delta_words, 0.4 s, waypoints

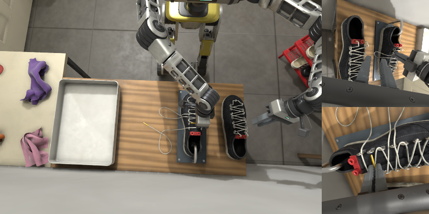R 154 891 94, -1 96 -29, 4 29 96, 3. L 357 771 82, -52 81 -27, -86 -47 21, 20. Base. Camera 1866, -1 98 18, 100 1 0

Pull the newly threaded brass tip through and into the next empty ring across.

R up 1 near 2 tipaway 0 close 3 L right 0 B500500500
